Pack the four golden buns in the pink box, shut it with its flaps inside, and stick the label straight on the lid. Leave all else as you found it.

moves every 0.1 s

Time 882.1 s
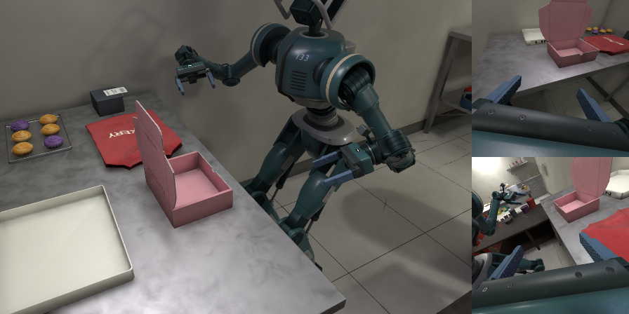C534 R465648579532532411405511470110e495670672 L559655456408538488495518598110e640680514

L500500500500500500460
R497499501501503500500 L495498499497501500460
R492498503502507499500 L486496498491503500460
R486497505503512498500 L477493497485505499460
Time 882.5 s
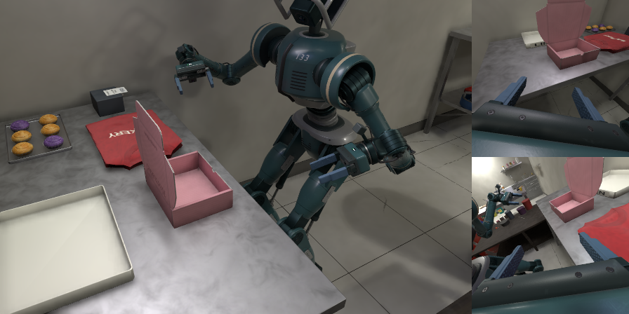C534 R463647580526533409404513477110e496669673 L555654456408537488498526596086e639680512

R482496506504515498500 L471491496479507498460
R480496507505517498500 L467489495474508497463
R479496508505518498476 L464488494470508497500
R479496509505518498500 L464488493467508497500
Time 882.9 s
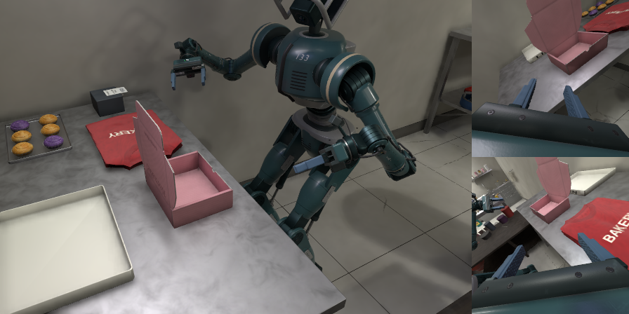C534 R454645584503539408401516503100e497665678 L540650453408536484510562578050e635678500

R479496508505518498500 L465489493466508496500
R479496509505518498500 L467489493464508495500
R480496509505518498500 L469489494463508496500
R480496509506518498500 L471490494463508496500
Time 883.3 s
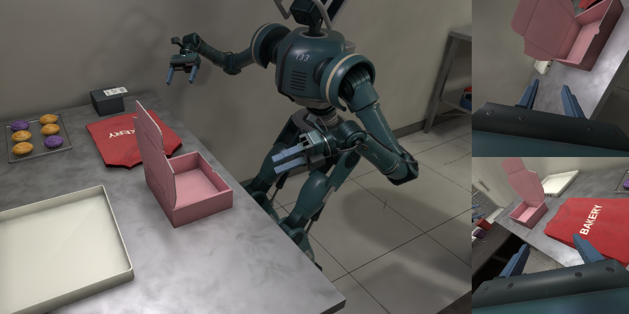C534 R445643588480546413407518531086e497660683 L526645450408531477523592533045e631674489

R480496509506518498500 L473491494462508495500
R480496510505518498500e495487505 L475492494461508495500
R481497510505518498500 L476493495461508496500
R481497510505518498500 L477493496460509496500
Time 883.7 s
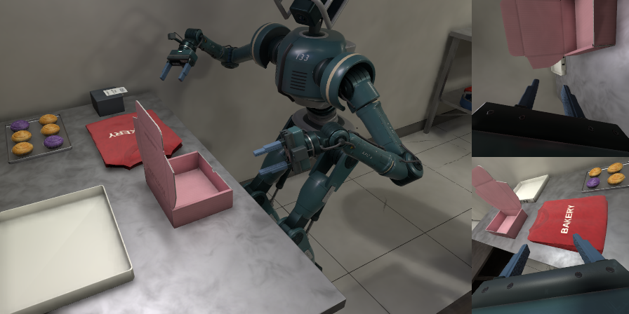C534 R437642592460554426419518556086e495653686 L514642447406523473530592473045e629667480

R481496511505518499500 L479494496459509496500
R481496511506518498500 L481494497459508496500e501478483
R482497511506518498500 L482494497458508497500e501476483
R482497511506518498500e488474501 L482494497457508497500e500475483
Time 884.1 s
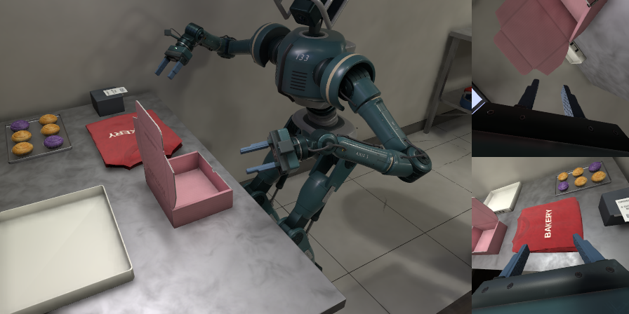C534 R428640597443560444438514577086e491642688 L506639446404511474528555421045e629658472

R483496512505518498500e487479497 L484495498456508497500e498474484
R483496513505518498500e485488491 L485495498456508498500e498474485
R483497513506518498500e483500485 L487495499455507498500e496475486
R483497513506518498500e480508479 L488494499455507498500e494478488
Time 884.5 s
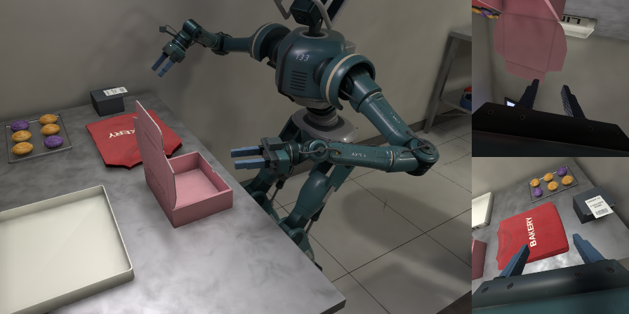C534 R421638602433566466461509592086e484637684 L499636445402499482518491402045e627647465

R484497513506518498500 L489495499455507498500e493480489
R485496512506517499500 L490495499454506499500
R485496513506517499500 L492496499454506499500
R485496513505518498500 L493497499455506499500
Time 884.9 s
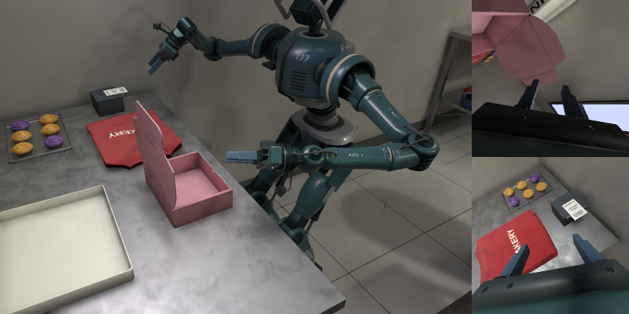C534 R414637608429569490487501599086e476640674 L495634444400493494509429430045e624639461

R485496513506518498500e484495480 L494497499455505499500
R486497513506518498500e486485485 L495498499456505499500
R486496514506518499500e488483488 L496498499456504499500
R486496514506517499500e489484487 L496499498457504498500
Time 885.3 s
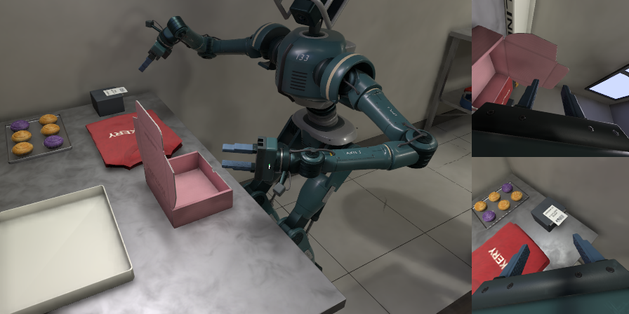C534 R408635614431571516515492599086e469635667 L492632444400495505505401489045e621636459

R487496513506517498500e489483486 L496500498460504498500
R487496513506517498500e490482487 L497500498463503499500
R488496512505516498500e491481487 L498501499468503499500
R490497509504514499500e493479490 L498499499474502498500
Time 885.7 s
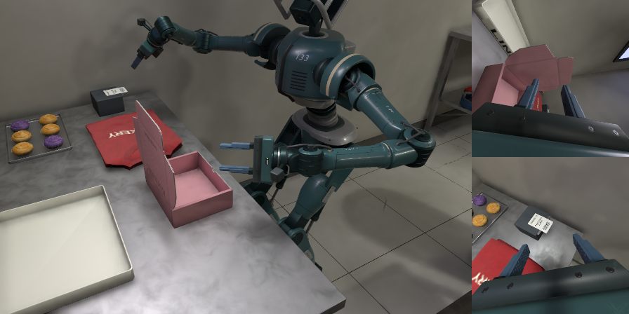C534 R402633619440571538538484591086e465627661 L491632443401502511503409541045e618634458

R493498507504510499500e496480495 L499500500481501498500
R496498505502506499500e498487497 L500500500489501499500
hold
hold
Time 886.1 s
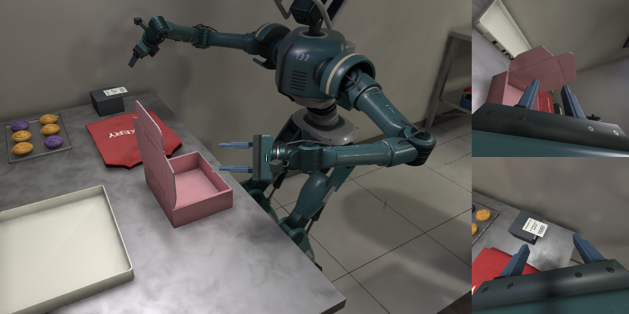C534 R401632621444570544545481587086e464622659 L491632443401505511502416554045e618633457

R500501500
hold
B504499503
B515497511
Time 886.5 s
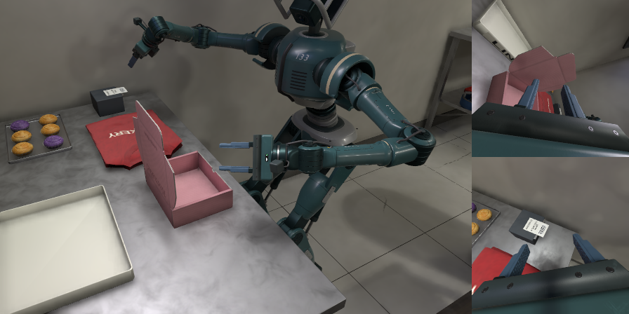C534 R400632620443570544545482588086e463622659 L491632443401505510502416554045e618633457

L499501499500500500500 B529495521
B542492530
L498501499 B552491537
B558490542
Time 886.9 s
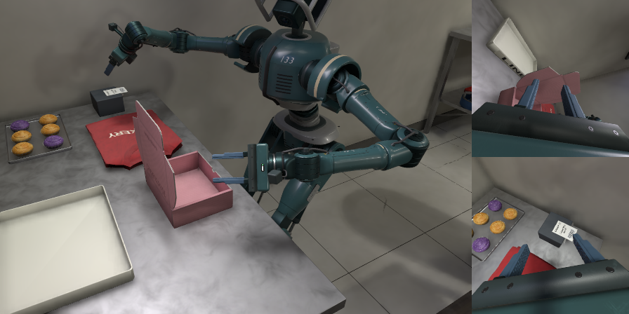C534 R379632595439570538536481592086e442622643 L487632428400505501496416554045e613633455

B559490543
B556490540
B549492535
B539493529
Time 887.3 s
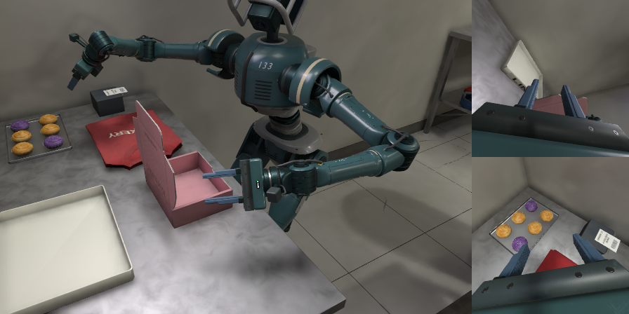C534 R357633563436570531525481595086e413622617 L483632409401505489490416553045e605633451

B526495520
R501499501500500501500 B511498509
hold
hold
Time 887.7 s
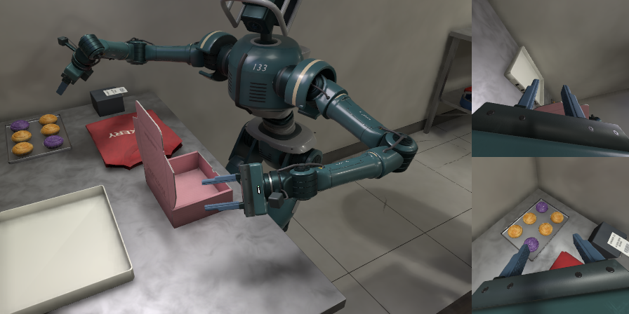C534 R353632556434569529523481596086e405622608 L484632406401505487489416552045e603633450

hold
hold
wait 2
R500501500 L500501500
R500507500e500507500 L500507500e500507500
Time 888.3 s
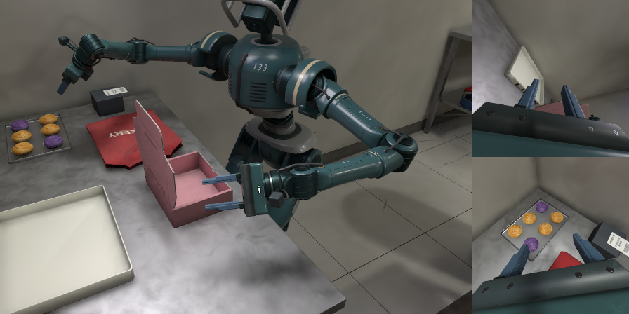C534 R353633556434570529523481596086e405622609 L484632406401505487489416552045e604633450

R500515500e500515500 L500515500e500516500
R500522500e500521500 L500522500e500522500
R500525500e500524501 L500525500e500524500
R500527500e500525501 L500528500e500525500
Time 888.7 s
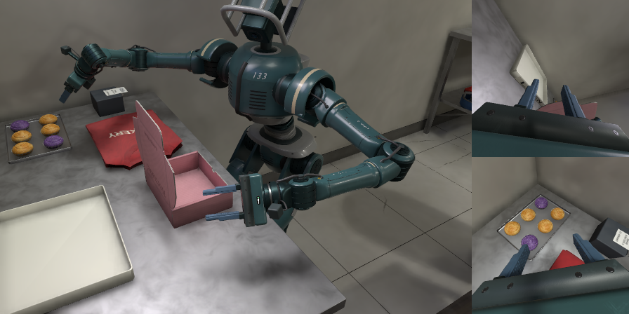C534 R353642556434570529523481596086e405630609 L484641406401505487489416552045e604642450

R500525500e500523500 L500525500e500523500
R500521500e500522500 L500521500e500521500
R500514500e500518498 L500514500e500518500
R500506500e500510498 L500506500e501510500
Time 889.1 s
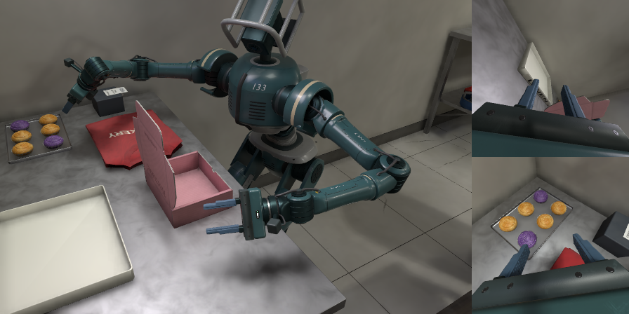C534 R353651556434570529523481596086e405640609 L484650406401505487489416552045e603651450

Le501502500
hold
hold
hold
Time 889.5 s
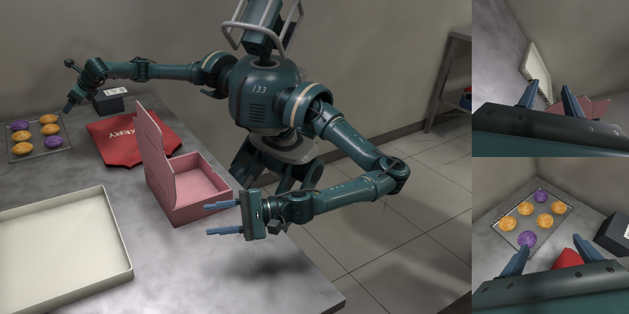C534 R353651556434570529523481596086e405640609 L484651406401505487489416552045e604651450

R489502503498501501500e500497503 L499500500494501498500
R478504506496503503500e501494507 L499500499486501496500
R468507508493504504500e501491508 L498500499479502493500e499499499
R461508510492505505500e501495506 L498500499474503491500
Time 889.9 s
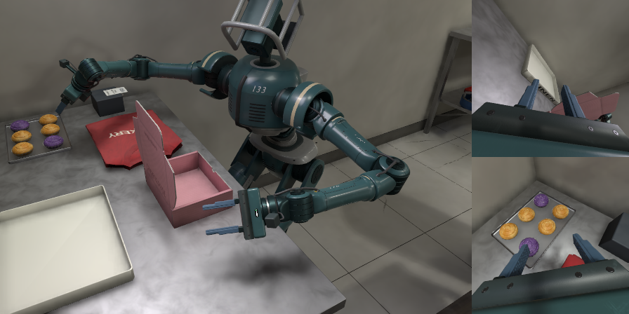C534 R345652558433569528527488596086e406638611 L483650406401508487485428567045e603651450

R459512511492505505500 L498501498471504489500
R462517510493504505500 L499500498469504487500
R471525508495503504500 L499500499470505486500
R482531506 L500500499471506487500
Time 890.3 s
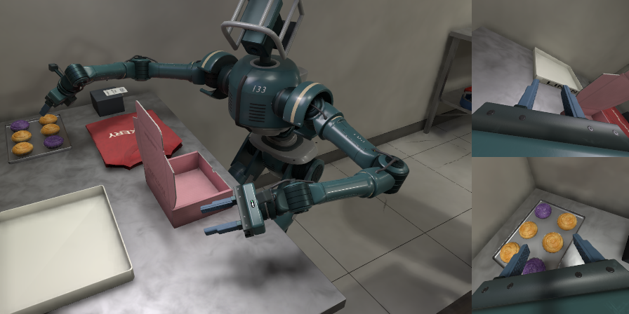C534 R329660562430567525533499594086e406640611 L482650405403521487481468593045e601649448

R489528503 L500501498476505488500
R494521502 L500501498481504490500
R498511501499500500500 L500500499490503494500
hold
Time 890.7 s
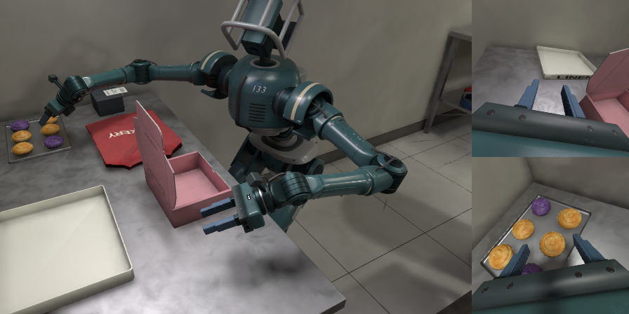C534 R325669563430567525533500594086e406643612 L482651405406531486484498599045e599648447

hold
hold
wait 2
R493508502
R487517503
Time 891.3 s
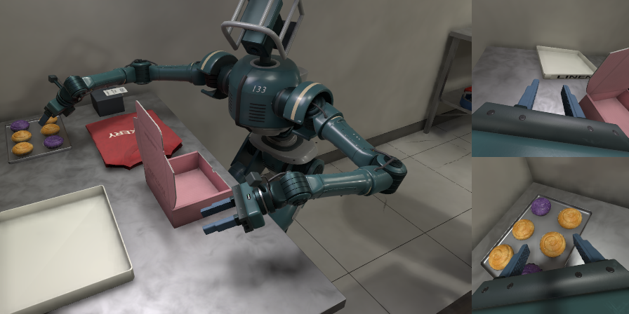C534 R324670564430567524533500594086e406644612 L482650405406531486484498599045e599648447

R487524504
R489526503
R493523503
R496518502500500501471
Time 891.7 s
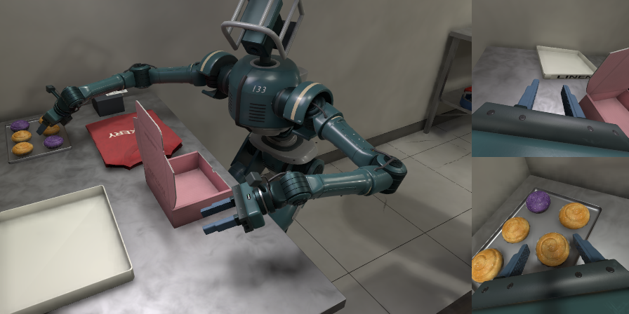C534 R320681565430567524533500594086e406647610 L482650405406531486484498599045e599648447

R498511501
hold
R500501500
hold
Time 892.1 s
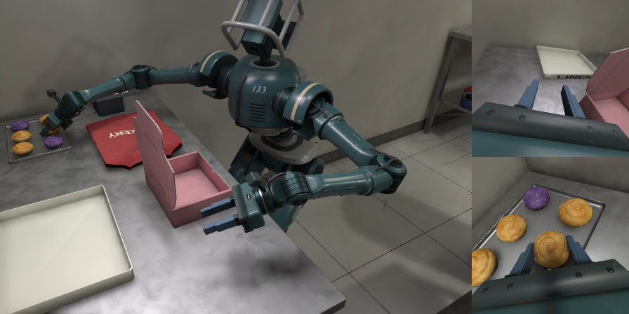C534 R319684565430567524533500594057e406648610 L482650405406531486484498599045e599648447

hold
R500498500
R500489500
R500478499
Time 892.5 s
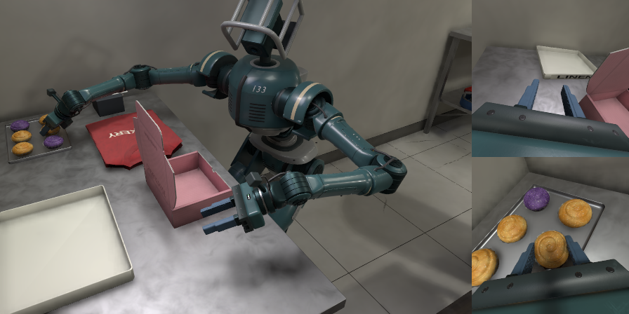C534 R319682565430567524533500594057e406647610 L482650405406531486484498599045e599648447

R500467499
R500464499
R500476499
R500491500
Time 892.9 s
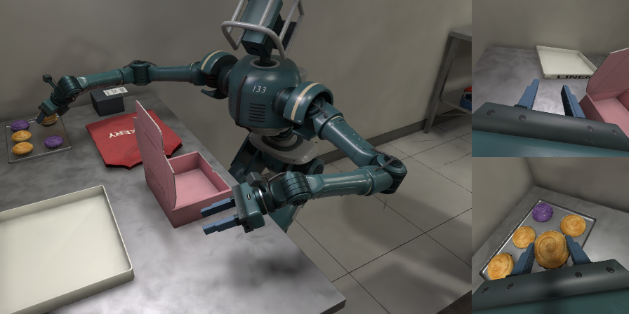C534 R319669565430567524533500594057e405643609 L482650405406531486484498599045e599648447

hold
hold
R509493495500499499500
R520486488500496499500
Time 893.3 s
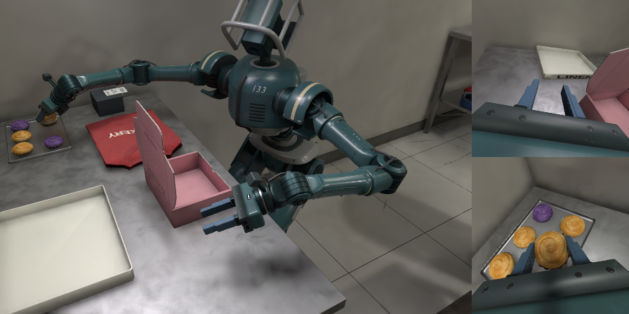C534 R321668564430567524533500595057e405643610 L482650405406531486484498599045e599648447

R532484483500493498500
R541488480499490497500e503493516
R546492478499487496500
R548496478499486496500
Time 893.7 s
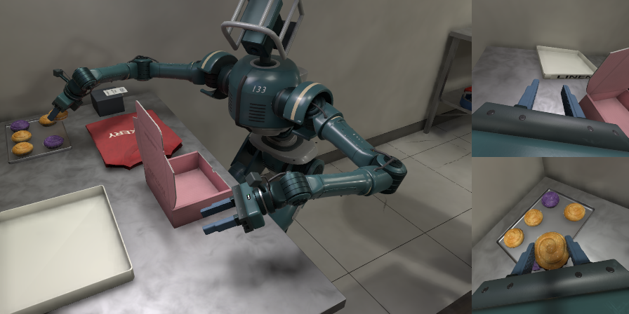C534 R337662556430570513518500598057e407641616 L482650405406531486484498599045e599648447

R549499478498486496500
R549501478498486496500
R549502478499485495500
R548502478499486495500
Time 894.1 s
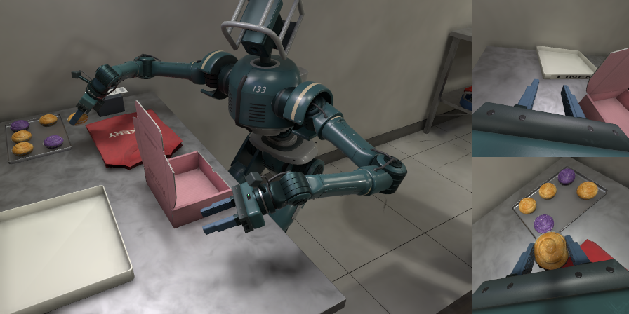C534 R359662546433574497497502600057e408641620 L482650405406531486484498599045e599648447

R548501477499487496500
R549500475500487496500
R548500476500487496500
R548500476500488497500e496496485
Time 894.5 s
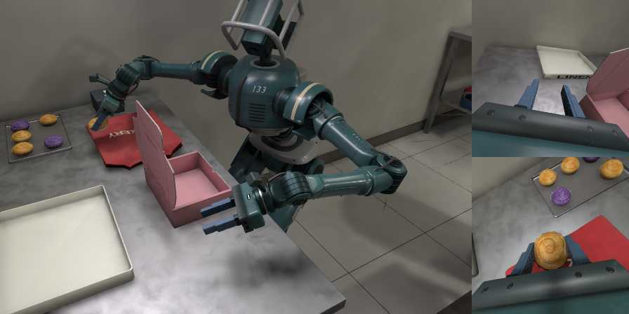C534 R380662536439577484477503597057e407641618 L482650405406531486484498599045e599648447

R548500476500489497500
R547499475500489497500
R546499475501489497500
R546498475501489497500
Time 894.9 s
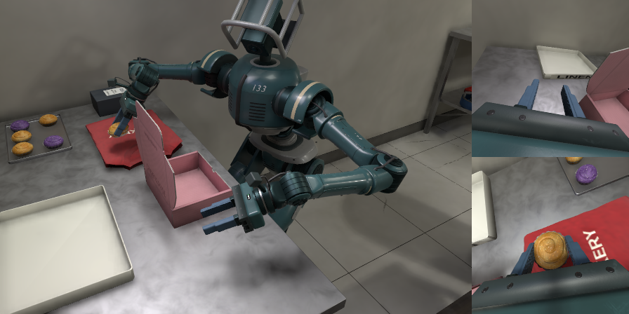C534 R401662526445580474462503592057e405641607 L482650405406531486484498599045e599648447

R546498473500489497500e496493467
R545498472500489497500e498484466 Le500503500
R544498470501489498500e501479462
R543499469501489498500e503482461
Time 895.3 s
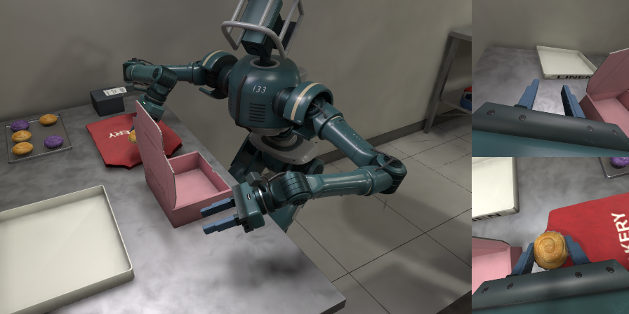C534 R421661513453582467447504585057e404635592 L482650405406531486484498599045e599648447

R541500466501489498500e506489458 Le501497500
R538499463501489498500e509485458
R535499461501488498500e512484460
R532499458501488499500 L500501501
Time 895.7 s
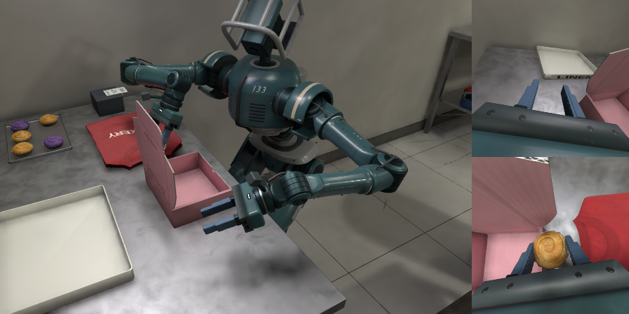C534 R438661498461583461434503575057e408628573 L482650405406531486484498599045e600647447

R527500455501488499500
R523500453501489500500
R522502453501489500500
R523503453501490500500
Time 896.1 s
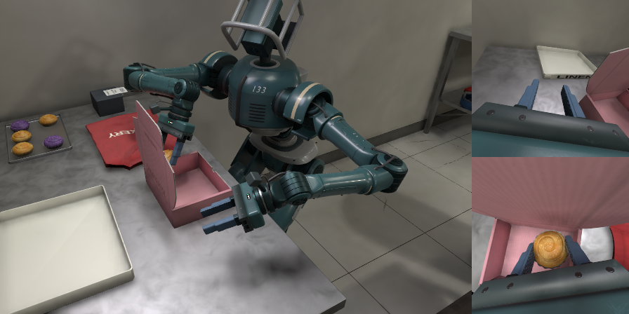C534 R449661477467584458422501562057e416628556 L482650405406531486484498599045e600647447

R523505455501492500500
R522507459501493500500
R519508469500495500500
R514507479
